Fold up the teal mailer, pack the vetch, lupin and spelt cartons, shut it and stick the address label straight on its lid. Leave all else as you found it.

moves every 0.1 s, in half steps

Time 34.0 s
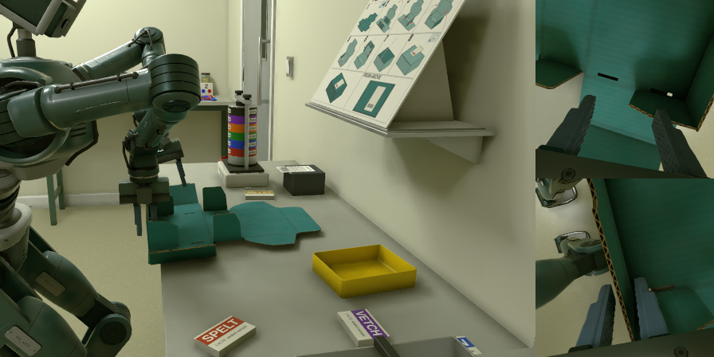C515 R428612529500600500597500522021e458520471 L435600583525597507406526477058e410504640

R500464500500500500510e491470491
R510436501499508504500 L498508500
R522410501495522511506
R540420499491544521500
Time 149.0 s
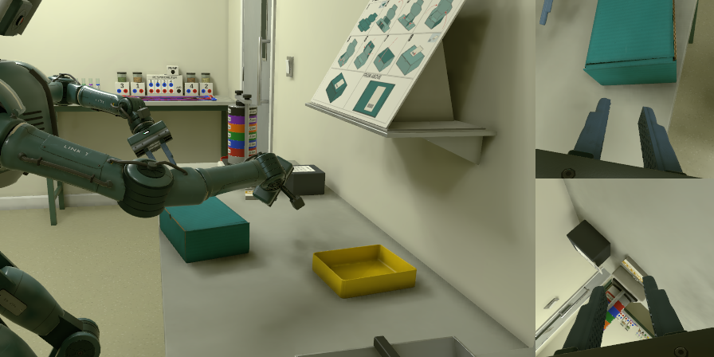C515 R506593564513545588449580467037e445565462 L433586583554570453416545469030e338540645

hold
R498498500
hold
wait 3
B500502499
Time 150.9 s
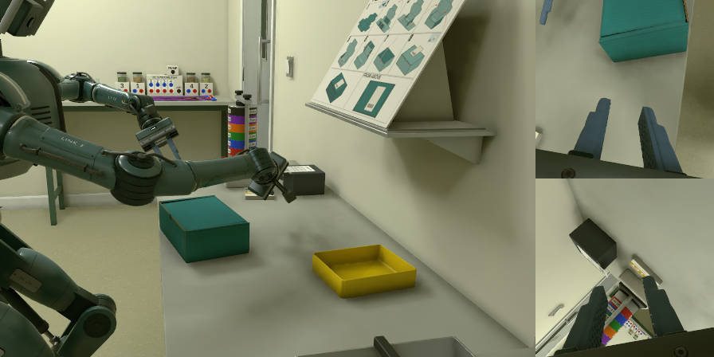C515 R504593577520545587447580471037e437565478 L433586600551570449414545475030e343540669

B502535485
B502536485
B503537484
B503538484
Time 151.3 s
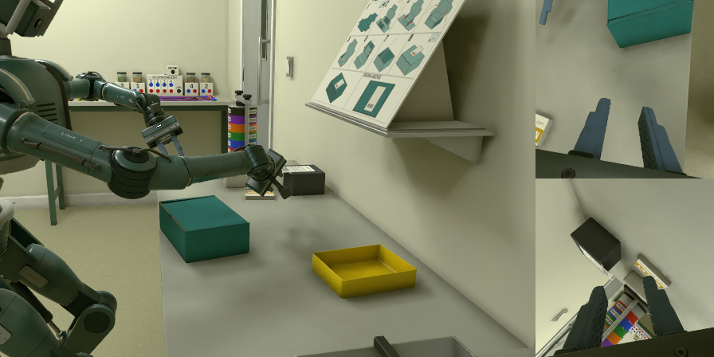C515 R504593584524545586446580473037e433565489 L434586611548570447413545479030e347540683

B503540483
B502541483
B502542482
B502541482
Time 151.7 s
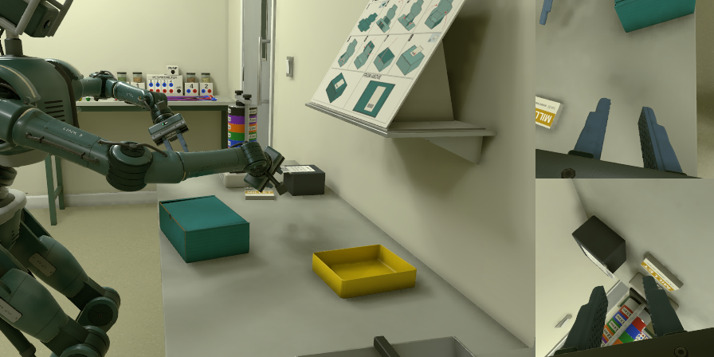C515 R504593593528545585444580476037e428565501 L435586624546570445412545484030e352540700

B503540482
B503540483
B503541483
B502541483
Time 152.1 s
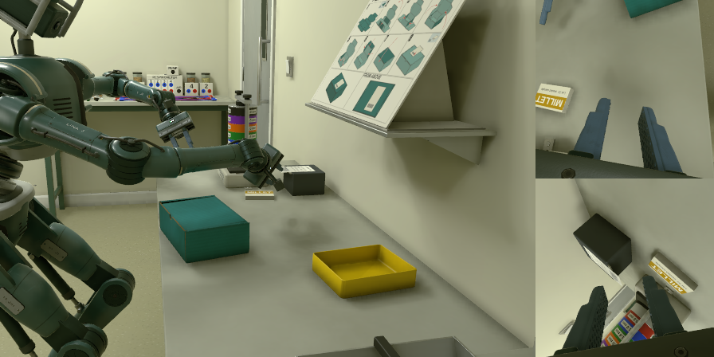C515 R505593602532545583443580479037e424565514 L438586636543570442411545488030e359540716

B502539483
B502539483
B503537484
B503536485
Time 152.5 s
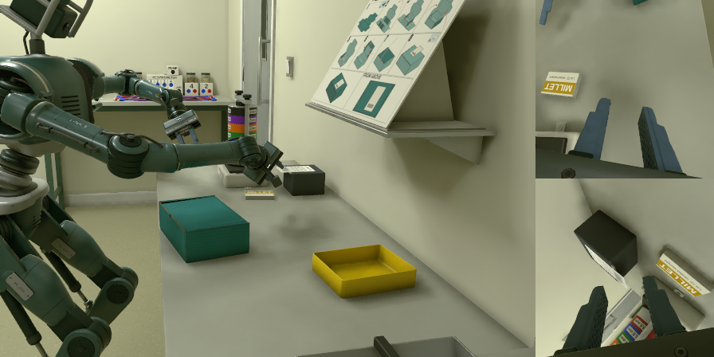C515 R506593610536545582442580482037e421565526 L441586647540570440411545493030e365540731

B502534486
B501532486
B502530487
B502529488
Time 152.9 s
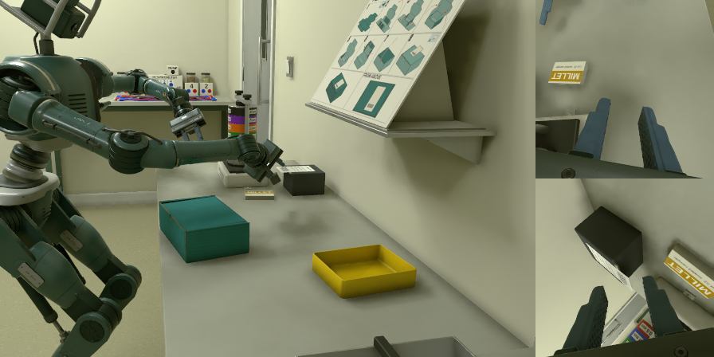C515 R507593616539545580442580484037e419565536 L443586656537570439411545496030e371540744

B502526489
B501524490
B501521491
B501519492
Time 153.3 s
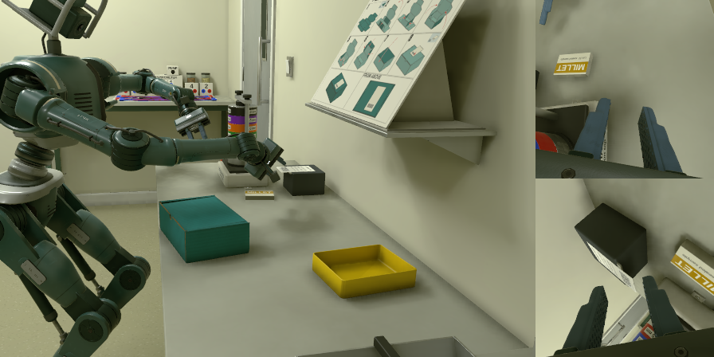C515 R508593621542545579441580486037e417565544 L445586663536570438410545499030e376540753

B501516493
B501514494
B500511495
B500508497
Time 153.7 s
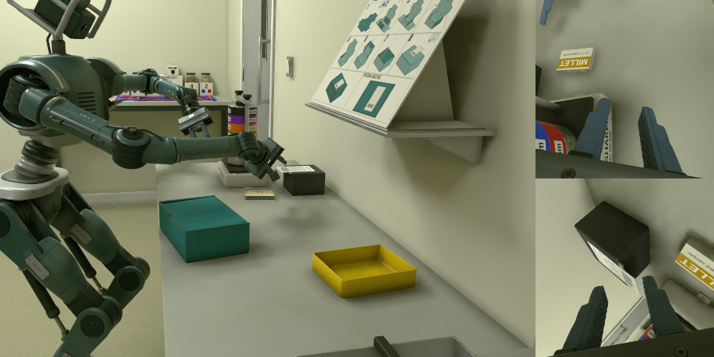C515 R509593624543545578441580487037e417565549 L447586666535570437410545500030e379540758

B500504498
hold
hold
hold
hold
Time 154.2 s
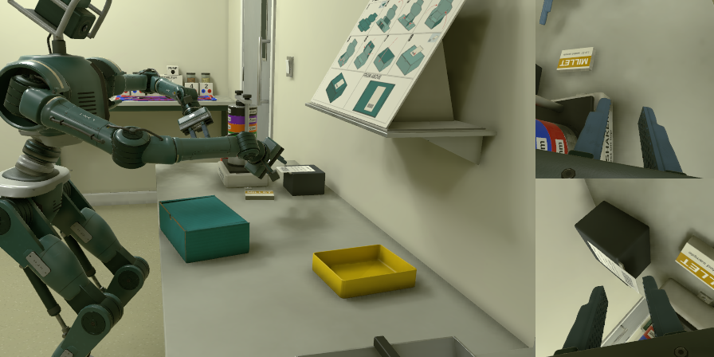C515 R509593624543545578441580487037e416565549 L447586667534570437410545500030e380540759

R498502518501500494500
R497504541502498488500
R495508575504498481500
R500512595505498475500
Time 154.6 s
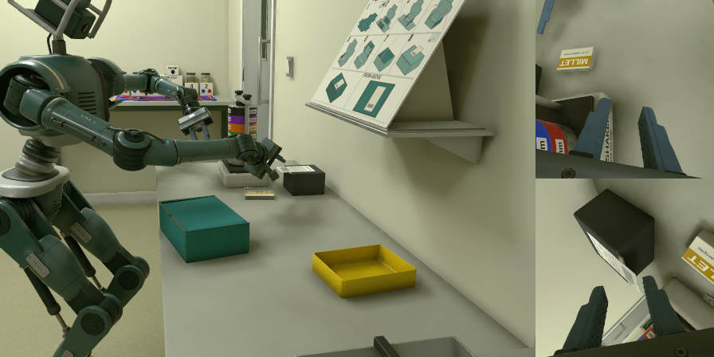C515 R508594632546540579447584488037e416567553 L447586667534570437410545500030e380540759

R512518597505498479500
R526522577
R523516552
R513510525
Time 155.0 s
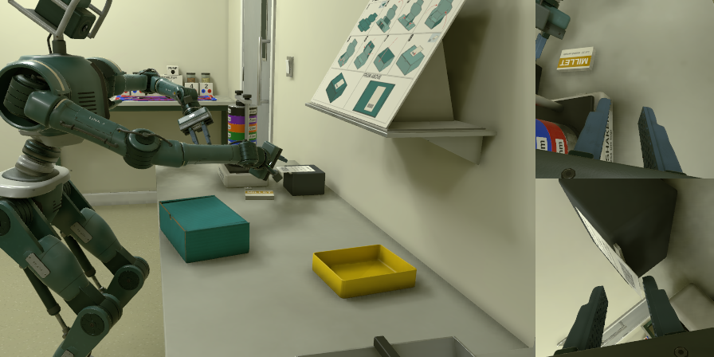C515 R511598649548534581455589489037e418569571 L447586667534570437410545500030e380540759

R507502507
hold
R500500500500500498500
R500502498500500498497
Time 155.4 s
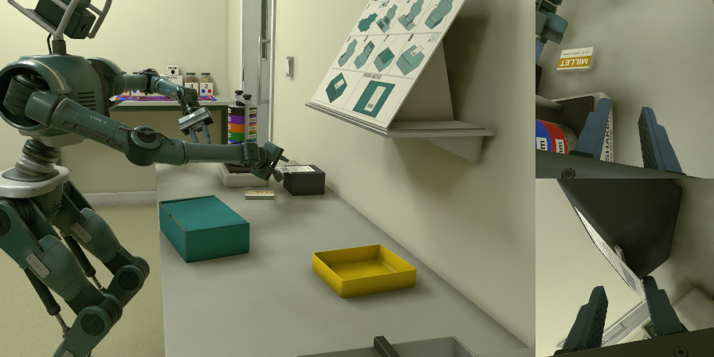C515 R512598650549534581456589489037e418569574 L447586667534570437410545500030e380540759

R500500498500500500500
R500498500500500500497
hold
R500502500500500500497
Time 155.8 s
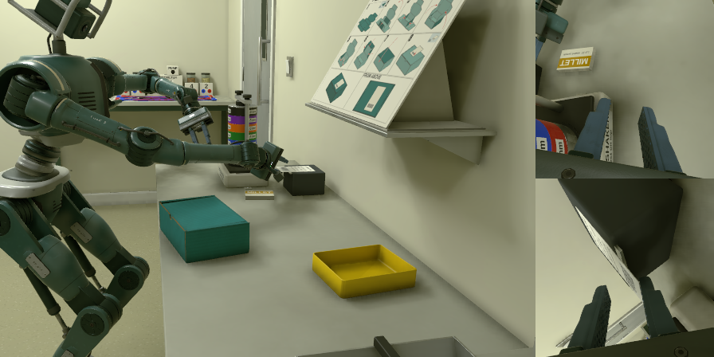C515 R512598650549534580456589489031e418569573 L447586667534570437410545500030e380540759

hold
R500500500500500500497
hold
R500500500500500500497
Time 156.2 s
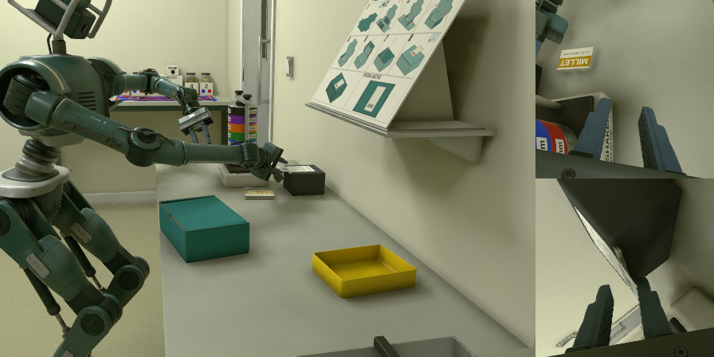C515 R512598650549534580456589489025e418569573 L447586667534570437410545500030e380540759

hold
R500500500500500500497
hold
R500500500500500500497
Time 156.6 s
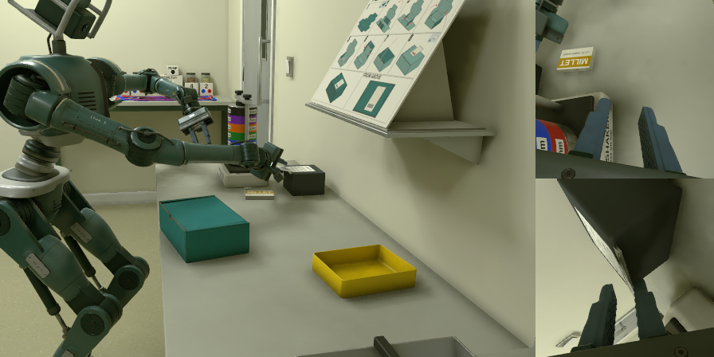C515 R512598650549534581456589489019e418569573 L447586667534570437410545500030e380540759

hold
R500500500500500500497
hold
R500500500500500500497
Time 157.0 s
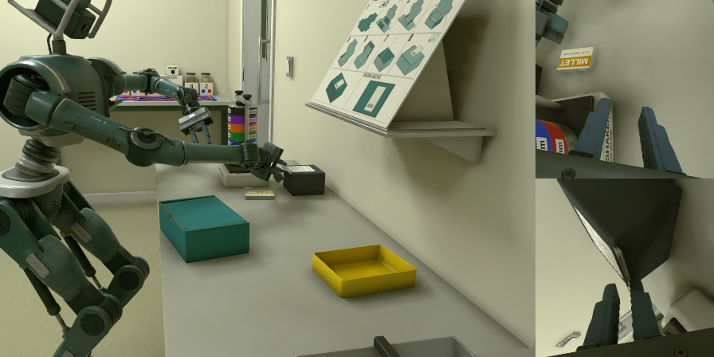C515 R512598650549534580456589489013e418569573 L447586667534570437410545500030e380540759

hold
R500500500500500500497
hold
R500500500500500500497
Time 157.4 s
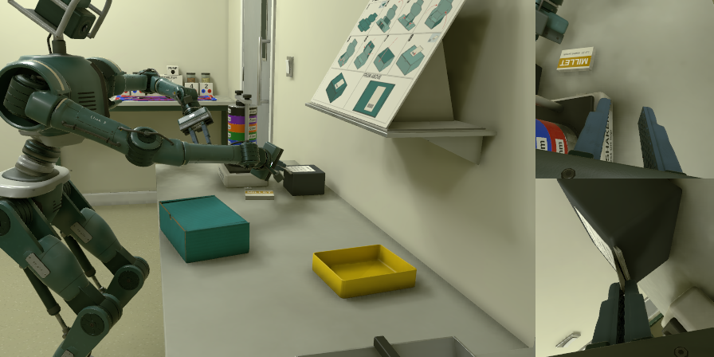C515 R512598650549534580456589489003e418569573 L447586667534570437410545500030e380540759

hold
hold
hold
R496490499
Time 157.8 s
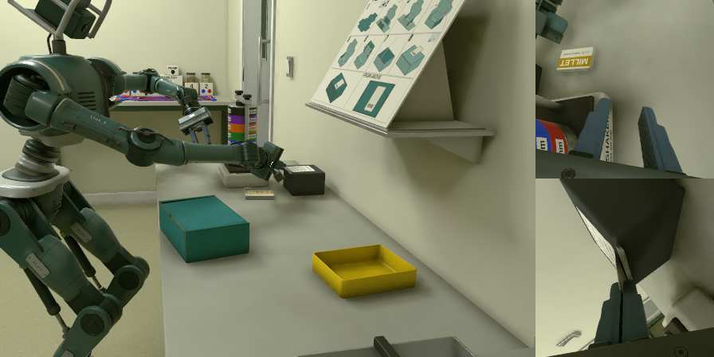C515 R512597650549533581457590490000e418569574 L447586667534570437410545500030e380540759

R494474499
R492444497
R488424498
R485412496
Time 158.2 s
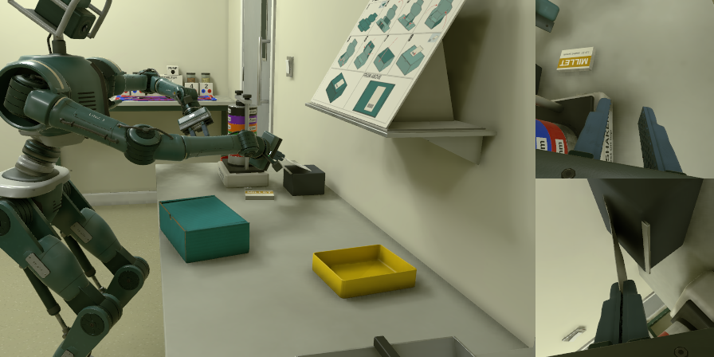C515 R510587649549534580456589489000e419565566 L447586667534570437410545500030e380540759

R481416496
R485434496
R490458497
R496482500
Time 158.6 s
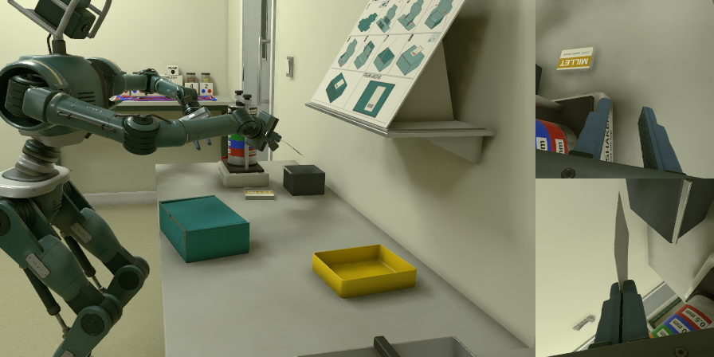C515 R507574648549534581456589489000e421558558 L447586667534570437410545500030e380540759

R498494500
R500500500
hold
L498500500502500500500
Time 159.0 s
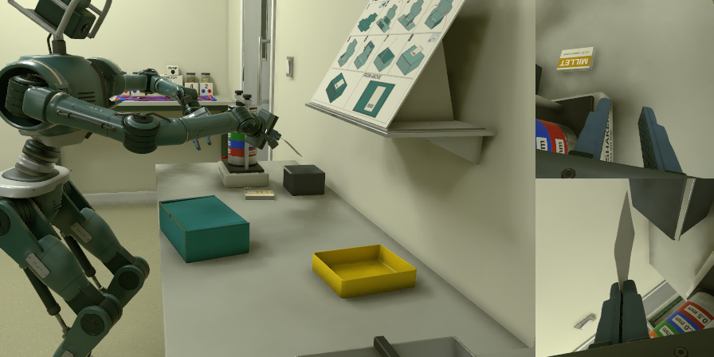C515 R507573648549534581456589489000e421557558 L447586667534570437410545500030e380540759

L492500503513504504500
L483498508525508509500
L468496516546512514500
L453494526565518522500
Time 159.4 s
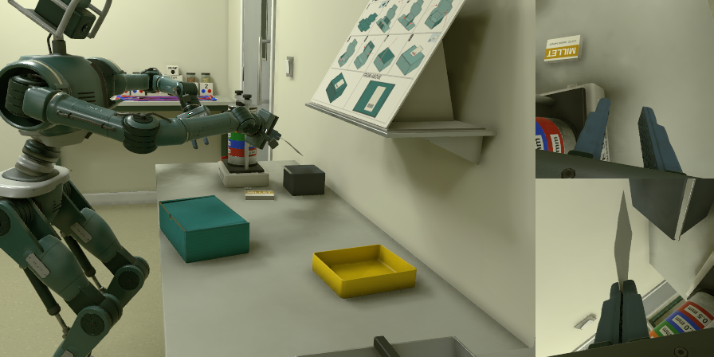C515 R507573648549534581456589489000e421557558 L443586668527582449408538512030e384539757

L447492531576524527500
L451492530572524529500
L463494523556518525500e575470452
L474496515538512517500
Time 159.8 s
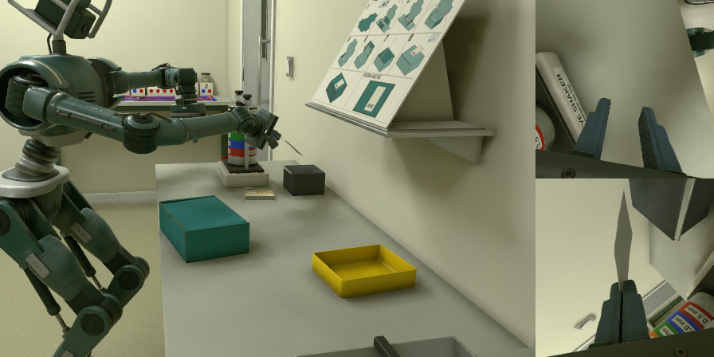C515 R507573648549534581456589489000e421557558 L433584674505599491408508538030e401534748

L485498508519506510500
L494500503507504505500
hold
L500500500500500500500
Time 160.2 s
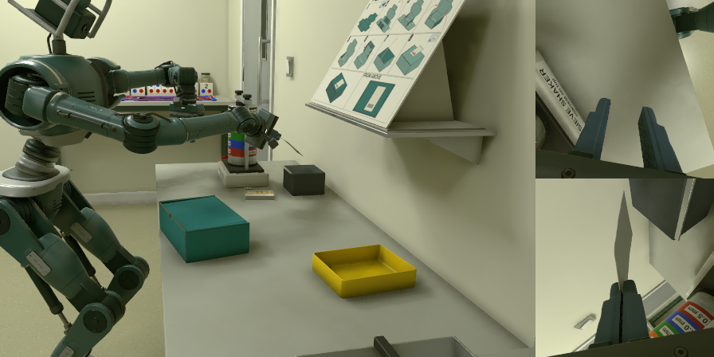C515 R507573648549534581456589489000e421557558 L431584675500600500409500541030e405533745

hold
hold
B501496494
B501490484
B502482472
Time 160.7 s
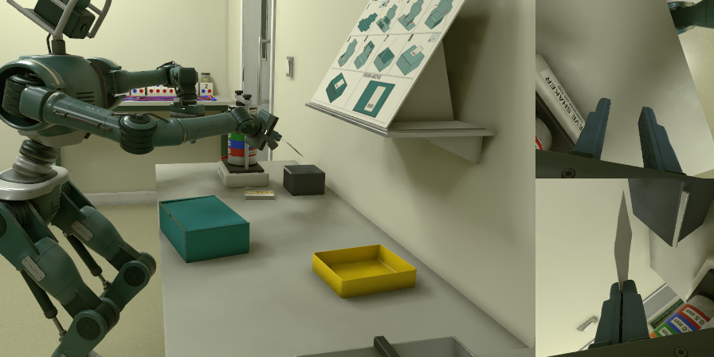C515 R508573644550534580456589490000e420557555 L432584672500600500410500543030e407533742

B503475462
L500500498 B503470454
B503467448
B503465445
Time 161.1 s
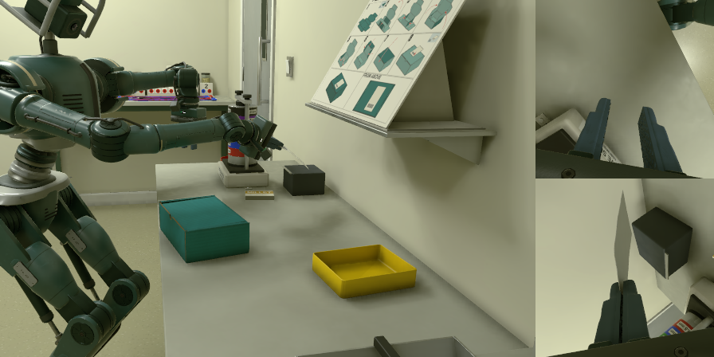C515 R508573605561534571455589497000e409557533 L437584644500600500417500556030e421533721

B503466446
B503468450
B503472456
B503477464
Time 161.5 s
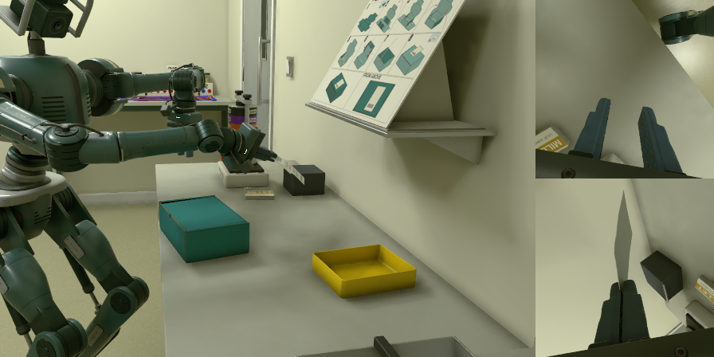C515 R502573568571533562455589503000e394557510 L438584616500600500426500567030e433533694

B502484474
B501492486
hold
hold
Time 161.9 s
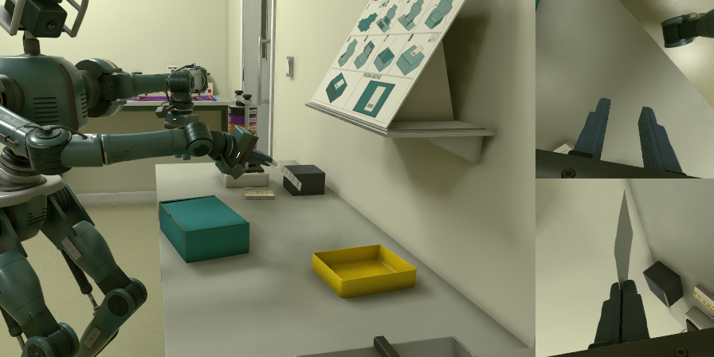C515 R500573559573533559455589505000e388557503 L438584609500600500428500570030e437533685

hold
hold
hold
R487500494500496500500 L508498483500488500497
R470502484498490500500 L516496464500474500491
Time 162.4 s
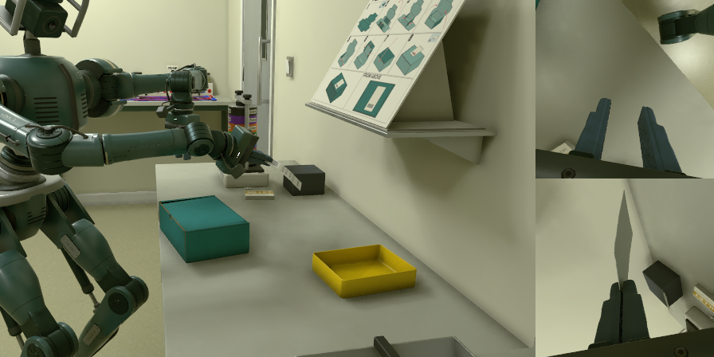C515 R500573559572534560455589504000e388558503 L439584609500600500426500568027e437533684

R444506469496480500500 L528494434500456500500
R422506457496472500500 L539492412500440500494
R407506451498466500500 L544492400500432500500
R403506450500464498500 L546492398500430500494
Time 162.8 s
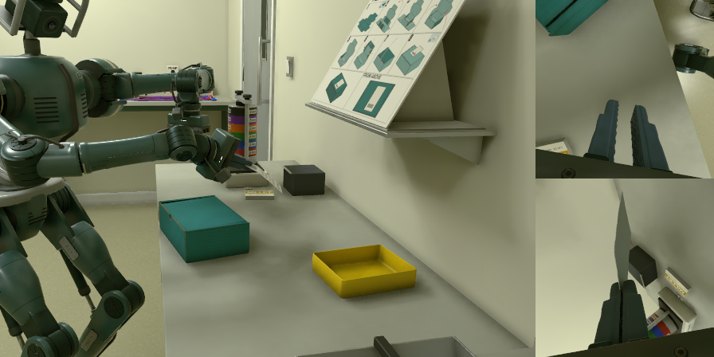C515 R485574551561535571455589494000e379562492 L446583592500600500406500534015e445531667

R401506450501464496500 L546490398500428500500
R403506450503466496500 L546490399500430498500e512482400
R405506451505466493500 L546490399500430498500
R409506453507468493500 L544490402500432498492
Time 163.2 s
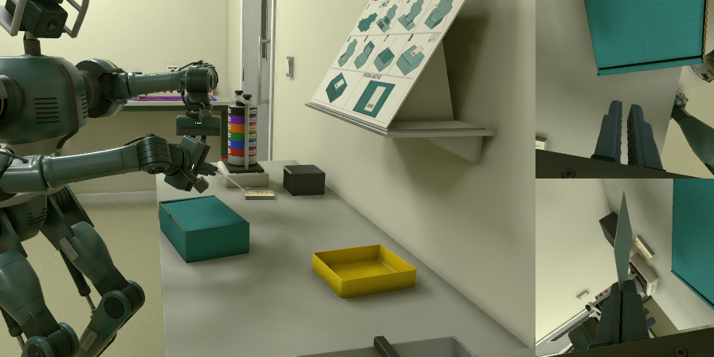C515 R465575540543532584461591485000e367567483 L456580571500600500401500483008e448528645

R431504464507476493500 L533494425500448498500
R453502478505482495500 L524496449498464498500
R477500491 L513498474498482498500
hold
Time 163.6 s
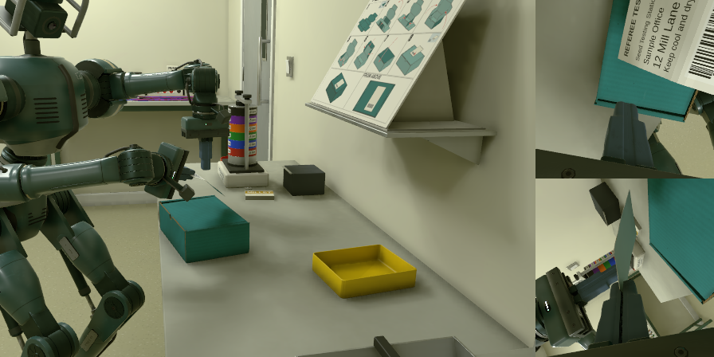C515 R454576534533528590466593484000e361569480 L461579559500600500410500457000e447528633

L502500500
hold
hold
hold
L500498502
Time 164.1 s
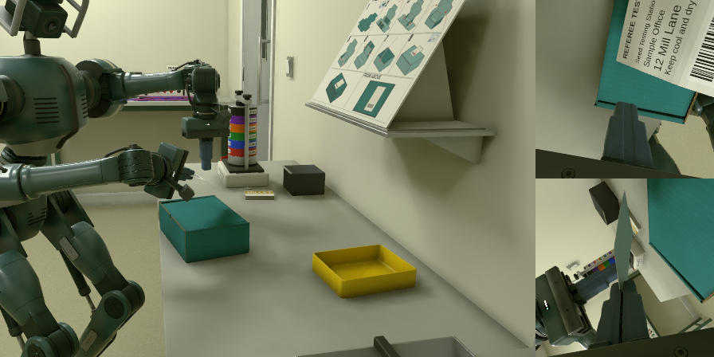C515 R454576534533528590466593484000e361569480 L461579559500600500410500457000e447528633

hold
hold
hold
R499518504500500498500 L501500496
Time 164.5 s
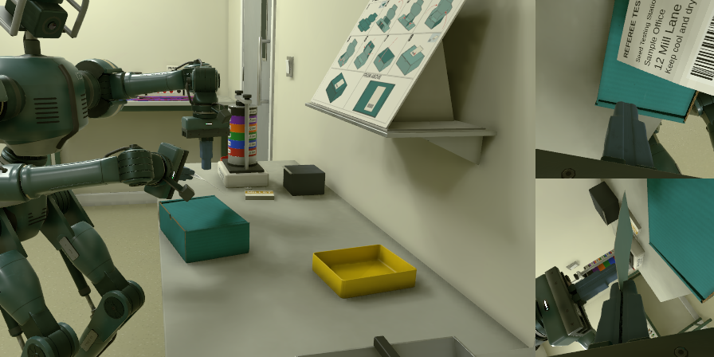C515 R454576534533528590466593484000e361569480 L461579559500600500410500457000e447528633

R497534506501498496500 L503502490
R497544506 L503508479
R499540504501498496500 L506512471
R494538503501500496500 L509516463
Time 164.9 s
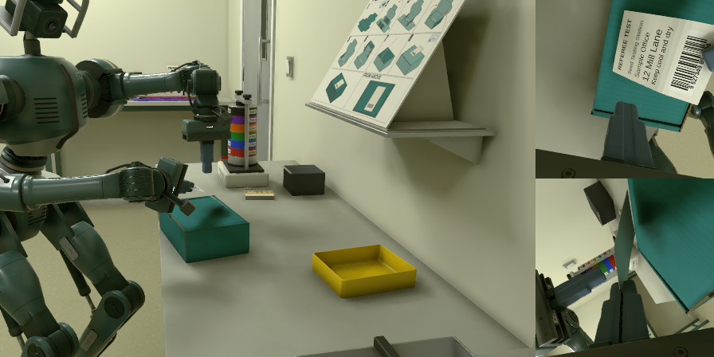C515 R454585536533526591469594484000e361573482 L462581555500600500410500457000e446528629

R492534497503500496500 L512518454
R487536494 L512520450500500500500
R485540494 L508522451
R483544492 L501530458
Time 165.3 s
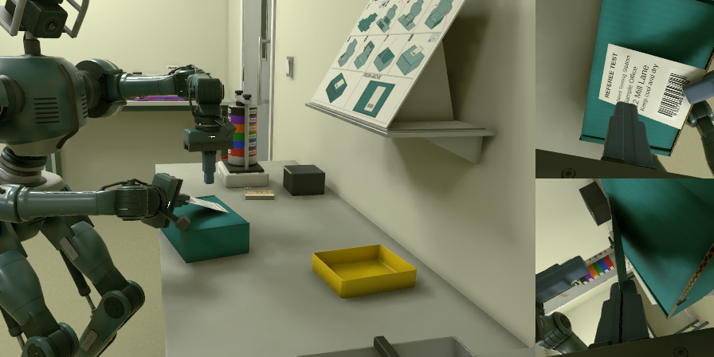C515 R451592534533524591471595486000e358577483 L464585545500600500410500457000e443531618

R485542492 L492540467
R491528495 L485548478
L482550486
L487546494
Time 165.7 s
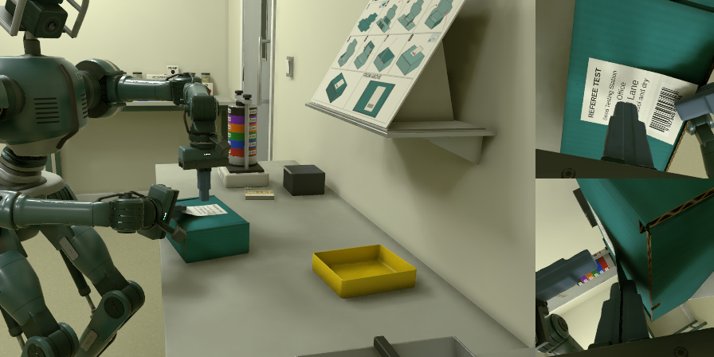C515 R450597533533524591471595486000e356579483 L461595540500600500410500457000e441536613

L492540497
L498530500
L500520500
L500510500
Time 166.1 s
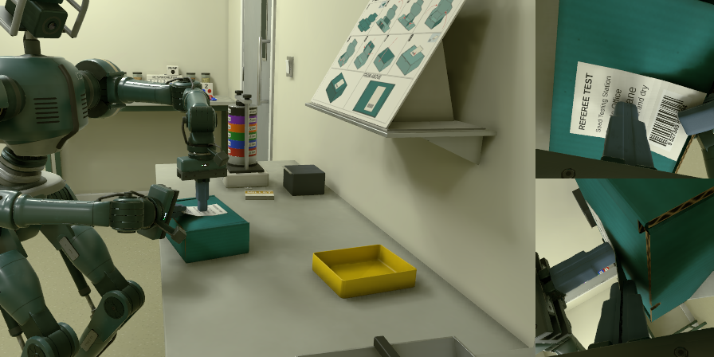C515 R450598533533524591470594486000e356579483 L461600540500600500410500457000e441539612

L500508500
hold
hold
R500494500500500498510 L500508502
R500490500500500498509 L500510502
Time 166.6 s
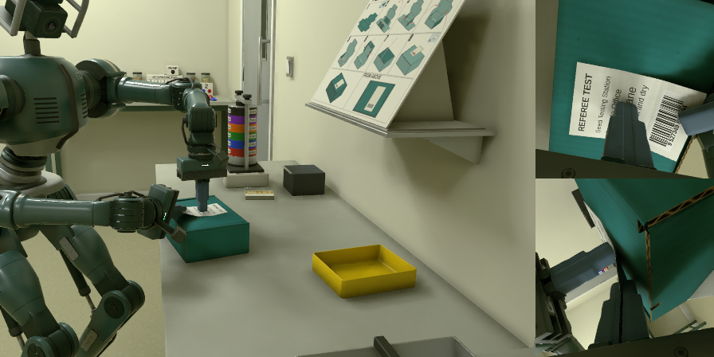C515 R450597534533525591471594485003e356579483 L461601540500600500410500457000e441539613

hold
R498498496
R496496480
R493494463
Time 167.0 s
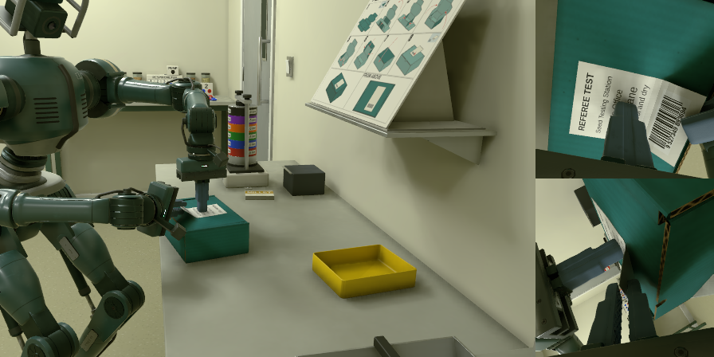C515 R449596532534524591471595485008e356578482 L461601540500600500410500457000e441539612

R478484440
R464470426502500502513
R470452419
R488438421500498500523 L502504502
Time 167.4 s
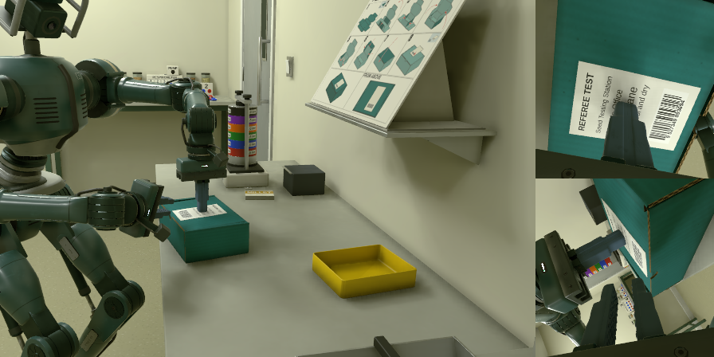C515 R444590518534524591471595486021e351574477 L461601540500600500410500457000e441539612

R504428423 L502490502
R511430428500500500510 L506474503
R509444444 L526474511
R506464465 L545488521
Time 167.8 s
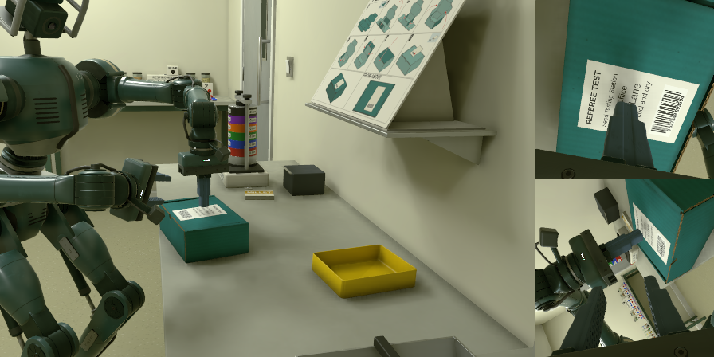C515 R445576503533524591471595486040e355566475 L463597541500600500410500457000e442538613

R504484483 L541506521
L524518513
L509522505
R500500500 L502520500
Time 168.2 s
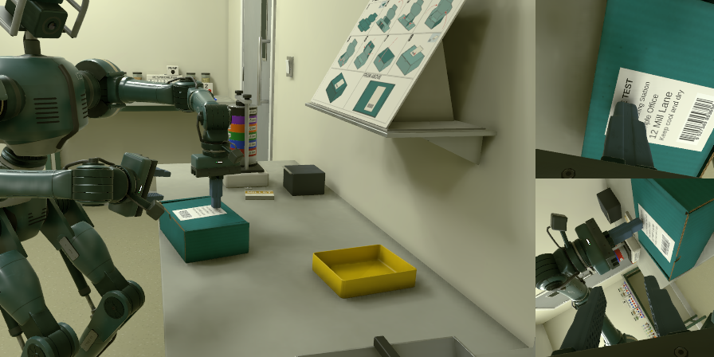C515 R446574501533524591471595486040e356564475 L469600544500600500410500457000e442539614

L500512498
L500504500
L500492500
L496480497
